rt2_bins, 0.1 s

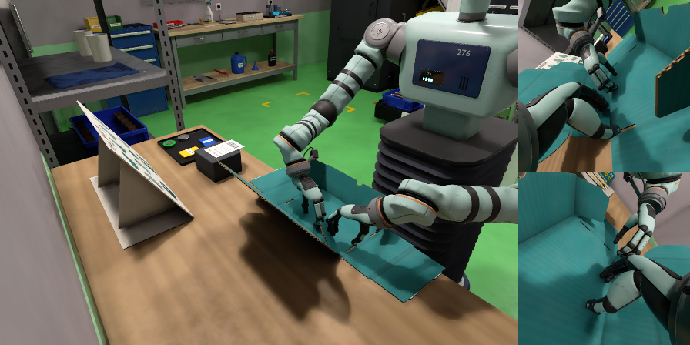R 542 -41 816, 2 2 -100, 20 98 3, 45, tips 13 11 104, 17 68 106, 4 68 105. L 553 78 839, 8 -18 -98, -28 94 -19, 36, tips 13 -15 104, 18 -63 105, 3 -64 106. Base. Camera 1024 427 1355, -48 -71 -52, -81 58 -4

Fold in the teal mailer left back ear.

0 126 115 138 130 128 125 142 126 130 127 128 126 128 128 127 128 123 124 127 131 129 126 155 128 124 128 128 130 128 128 130 128 128 128 128
